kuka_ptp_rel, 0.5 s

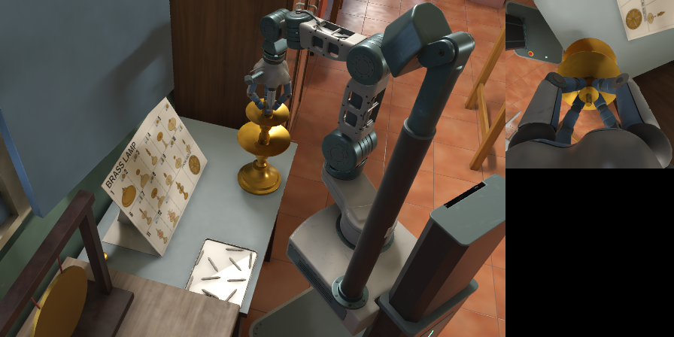R joints 14 -27 -7 113 0 75 45, 502 25 326, 0 0 -100, 85 -53 0, 21, tips 0 -21 157, 19 0 157, 0 18 157, -21 0 158. Torso joints 571. Base. Camera -376 747 1217, 55 -43 -72, -56 -83 7

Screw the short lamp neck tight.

PTP_REL {A1 -8.36, A2 12.74, A3 -1.85, A4 1.91, A5 0.51, A6 -0.27, A7 54.65}
GRIP(6.1)
